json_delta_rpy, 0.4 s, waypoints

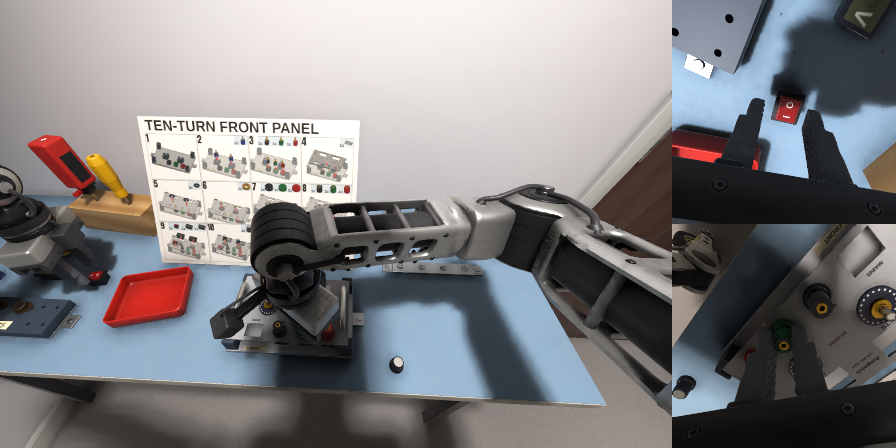R 289 54 64, 0 0 -100, 62 79 0, 15. L 403 492 47, 0 0 -100, 98 20 0, 34. Base. Head 0 46. Camera 121 0 469, 70 0 -72, 0 -100 0

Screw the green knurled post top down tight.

{"right": {"position": {"x": 0.0, "y": 0.2, "z": -0.1}, "rotation": {"roll": 0.0, "pitch": 0.0, "yaw": -0.5}, "grip": 0.27}, "base": {"forward": -0.1, "left": 0.0, "turn_left": 0.0}}
